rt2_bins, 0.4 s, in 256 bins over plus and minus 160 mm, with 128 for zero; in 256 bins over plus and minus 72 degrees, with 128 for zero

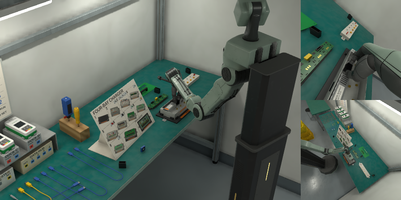R 685 -171 44, -2 9 -100, 31 -95 -9, 13, tips 20 36 148, 20 82 151, 8 54 75, -14 51 68. Base. Camera -993 1283 1428, 68 -50 -53, -59 -81 0

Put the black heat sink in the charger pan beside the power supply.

0 129 128 135 128 128 128 209 128 124 128 128 130 129 128 128 128 128 128 128 128 128 128
